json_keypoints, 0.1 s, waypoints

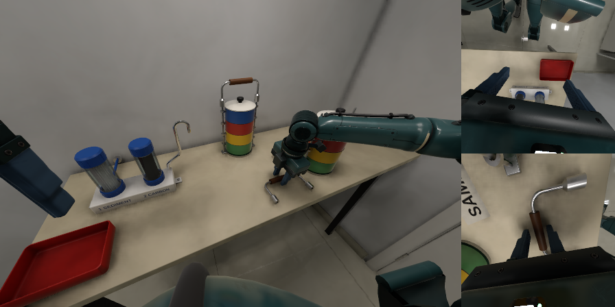R 439 -256 16, 13 2 -99, -97 -19 -14, 34. L 241 198 263, 0 0 -100, 0 100 0, 110. Base. Camera 114 -17 399, 78 -16 -61, -20 -98 0
{"right": {"points": [422.6, -258.6, 134.5, 464.7, -250.9, 19.2, 412.7, -261.2, 12.0]}, "left": {"points": [241.2, 197.8, 383.2, 241.3, 262.8, 263.2, 241.3, 132.8, 263.2]}, "base": [0.0, 0.0, 0.000]}

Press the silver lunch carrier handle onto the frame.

{"right": {"points": [422.4, -259.2, 134.8, 448.3, -254.9, 17.3, 428.8, -258.6, 14.6]}, "left": {"points": [241.9, 198.5, 383.1, 241.9, 263.4, 263.0, 241.9, 133.4, 263.1]}, "base": [0.1, -0.2, 0.000]}
